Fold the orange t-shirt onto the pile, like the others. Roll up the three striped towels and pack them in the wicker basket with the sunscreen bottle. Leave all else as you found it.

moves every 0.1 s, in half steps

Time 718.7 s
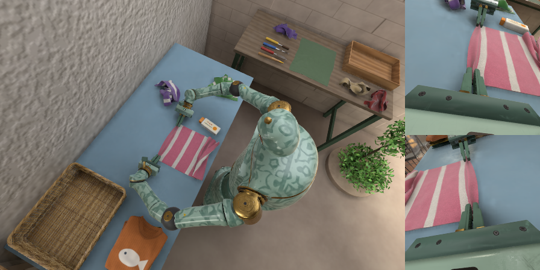C564 R491783397463550422410500543004e577725434 L466784345537550578590500457004e493725257

hold
hold
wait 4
R500486502 L500486500
R502470502498500500500 L500470498502500500500
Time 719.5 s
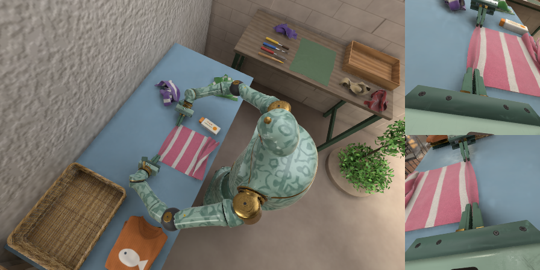C564 R491781397463550422410500543004e577725435 L466782345537550578591500457004e493725257

R502462500 L500460498
R502460500498500502500 L500458498504500498500
R500460500496500502500 L500458500
R500458502 L498456498502502498500
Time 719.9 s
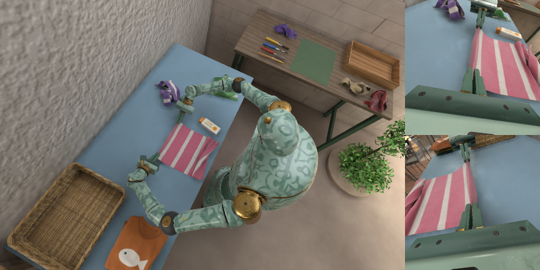C564 R491773397462548421410500543004e579721438 L466773345537548580591500458004e492721253

R500442502496500502500e508470518 L498442500504502498500e492470484
R498422502494500502500 L496422500506500498500e490464480
R496414502492500502500 L496414500506500496500e494464480
R496414502492500504500 L496414500508500496500e494468484
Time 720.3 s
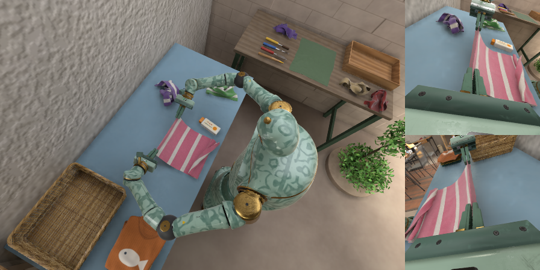C564 R490758397462544419410500543004e581714442 L465758345538544581590500457004e490714249

R496414502494500504500 L496414502508500496500
R496414502494500502500 L496414502506502496500
R496414502492500502500 L496414502506502498500
R496414502492500504500 L496414502508500498500
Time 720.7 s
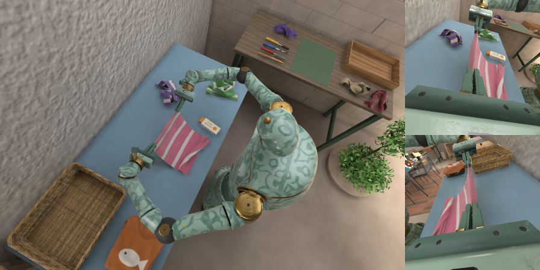C564 R489737398460538417410500543004e583708444 L464737345540539583590500457004e489707246

R496412504492500504500 L496412500508500496500
R496414504494500504500 L496412500506500496500
R492410504494500502500 L492410504506500498500
R486404506496500502500e486454498 L488404506506500498500
